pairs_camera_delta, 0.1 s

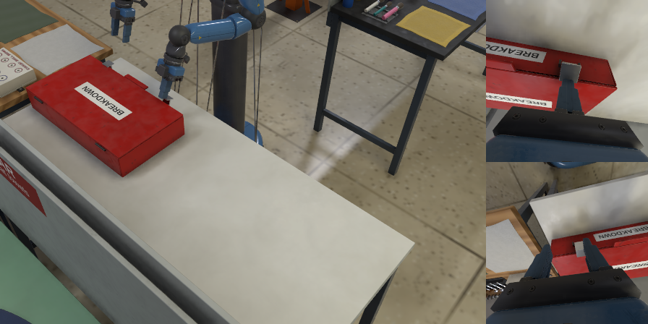R -487 -501 2036, -22 82 53, 74 50 -46, 60. L -289 -244 1862, -31 85 42, 75 49 -45, 0. Base. Camera 1305, 3 -69 -72

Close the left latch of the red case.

R: position x=+0 y=+0 z=+0 | L: position x=-2 y=+3 z=+1 | base forward=+0 left=+0 turn_left=+0.0
